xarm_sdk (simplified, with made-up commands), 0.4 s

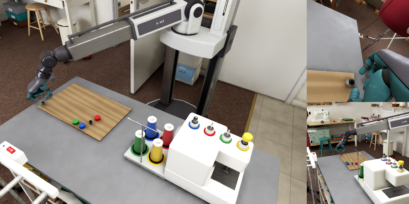R 794 -398 41, -12 6 -99, 88 -46 -13, 16, tips 17 23 104, 17 72 106, 7 37 87, -8 31 78, -18 32 70. Base. Camera 1201 523 798, -65 -39 -65, -56 82 6
arm.set_servo_cartesian([794.4, -398.4, 41.0, -172.4, -0.1, 62.0])
arm.set_gripper_position(148)
arm.move_thumb(16.9, 23.3, 104.2)
arm.move_index(17.3, 72.4, 105.6)
arm.move_middle(6.6, 36.6, 87.0)
arm.move_ring(-8.3, 31.4, 78.2)
arm.move_little(-18.2, 32.3, 70.4)
base.move(0.0, 0.0, 0.0)

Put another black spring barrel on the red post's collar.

arm.set_servo_cartesian([796.0, -397.4, 31.0, -172.4, -0.1, 62.1])
arm.set_gripper_position(105)
arm.move_thumb(16.9, 27.3, 103.2)
arm.move_index(17.3, 68.4, 103.6)
arm.move_middle(6.6, 35.6, 85.0)
arm.move_ring(-8.4, 31.0, 77.1)
arm.move_little(-17.2, 32.3, 69.4)
